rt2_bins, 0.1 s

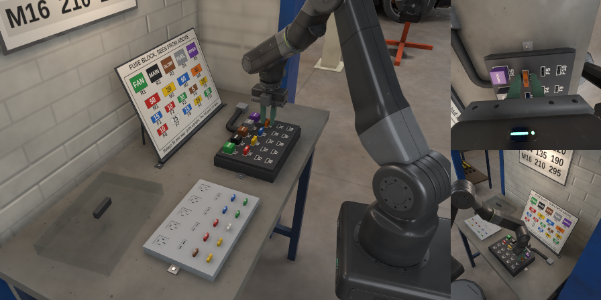R 426 -405 43, 0 0 -100, -98 18 0, 21. Base. Camera 279 631 653, 23 -79 -58, -96 -27 -1

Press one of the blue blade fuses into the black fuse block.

0 128 130 135 128 128 128 207 128 128 128
